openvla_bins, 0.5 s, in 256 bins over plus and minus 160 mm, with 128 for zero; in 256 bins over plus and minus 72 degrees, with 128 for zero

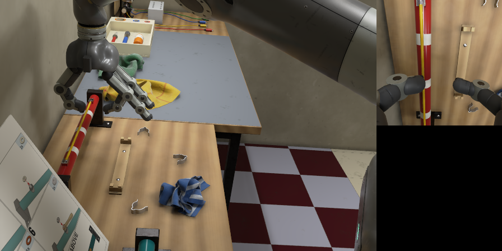R -218 -34 965, -8 87 48, 100 7 4, 38, tips 0 -32 158, 30 125 157, 0 30 160, -30 124 157. Base. Camera 586, 9 -87 -48

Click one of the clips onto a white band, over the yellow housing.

181 121 200 128 132 129 66 128 128 128 128 128 128 128 128 128 128 128 128 128 128 128
